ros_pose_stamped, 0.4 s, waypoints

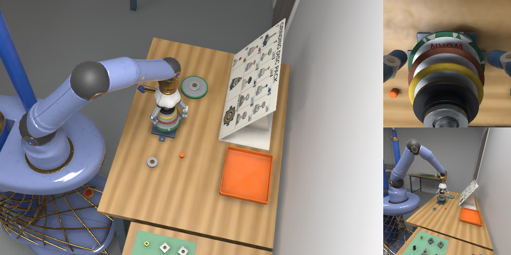R 410 239 88, -1 0 -100, 49 87 0, 103, tips 0 -60 147, 52 30 147, -52 30 147. Base. Camera 559 -595 1402, -3 52 -86, 98 19 8
pose: {position: {x: 0.4097, y: 0.2393, z: 0.0875}, orientation: {x: -0.254, y: -0.967, z: 0.001, w: 0.003}}
gripper: {position: 0.1034}
thumb: {thumb_x: 0.0000, thumb_y: -0.0598, thumb_z: 0.1468}
index: {index_x: 0.0515, index_y: 0.0299, index_z: 0.1466}
middle: {middle_x: -0.0515, middle_y: 0.0300, middle_z: 0.1466}
base: {forward: 0.0000, left: 0.0000, turn_left: 0.000}

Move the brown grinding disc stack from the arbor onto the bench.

pose: {position: {x: 0.4105, y: 0.2387, z: 0.0893}, orientation: {x: -0.253, y: -0.967, z: 0.001, w: 0.003}}
gripper: {position: 0.1037}
thumb: {thumb_x: 0.0000, thumb_y: -0.0592, thumb_z: 0.1467}
index: {index_x: 0.0510, index_y: 0.0296, index_z: 0.1464}
middle: {middle_x: -0.0514, middle_y: 0.0299, middle_z: 0.1465}
